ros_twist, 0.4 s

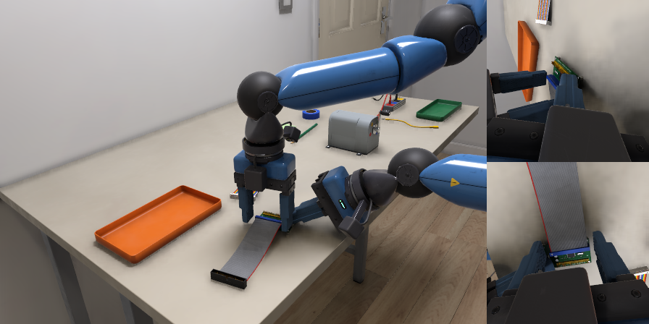R 626 -24 29, 0 0 -100, 94 -35 0, 65. L 576 -41 23, 79 -29 -53, -49 20 -85, 0. Camera 578 574 416, 13 -90 -42, -99 -11 -6

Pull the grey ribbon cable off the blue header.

right_twist: {linear: {x: 0.000, y: 0.000, z: 0.000}, angular: {x: 0.01, y: -0.01, z: 0.00}}
right_gripper: {position: 0.044}
left_twist: {linear: {x: 0.000, y: -0.002, z: 0.001}, angular: {x: 0.00, y: 0.00, z: 0.00}}
left_gripper: {position: 0.000}
